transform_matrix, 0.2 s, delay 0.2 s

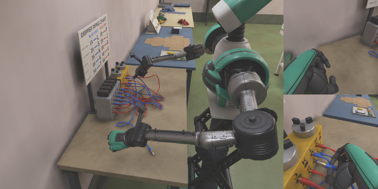R 524 -338 138, 50 5 -86, -5 -99 -9, 1, tips 18 35 107, 18 56 109, 6 45 62, -10 43 56, -22 42 51. L 436 324 180, -1 -50 -87, -100 3 -1, 13, tips 18 -28 106, 17 -67 108, 6 -43 74, -10 -40 66, -22 -39 60. Base. Camera 240 951 818, 15 -84 -53, -98 -18 0
right matrix: 0.864 -0.053 0.500 0.524 -0.090 -0.995 0.049 -0.338 0.495 -0.087 -0.865 0.138; gripper: 0.001; thumb: 0.018 0.035 0.107; index: 0.018 0.056 0.109; middle: 0.006 0.045 0.062; ring: -0.010 0.043 0.056; little: -0.022 0.042 0.051
left matrix: -0.026 -1.000 -0.007 0.436 -0.866 0.026 -0.500 0.324 0.500 -0.007 -0.866 0.180; gripper: 0.013; thumb: 0.018 -0.028 0.106; index: 0.017 -0.067 0.108; middle: 0.006 -0.043 0.074; ring: -0.010 -0.040 0.066; little: -0.022 -0.039 0.060
base: 0.000 0.000 0.000

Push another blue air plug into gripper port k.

right matrix: 0.864 -0.049 0.501 0.548 -0.084 -0.995 0.047 -0.338 0.497 -0.083 -0.864 0.107; gripper: 0.000; thumb: 0.021 0.057 0.092; index: 0.023 0.036 0.093; middle: 0.006 0.045 0.063; little: -0.021 0.042 0.051
left matrix: -0.026 -1.000 -0.008 0.436 -0.865 0.026 -0.500 0.325 0.500 -0.006 -0.866 0.180; middle: 0.006 -0.043 0.075; little: -0.021 -0.039 0.060
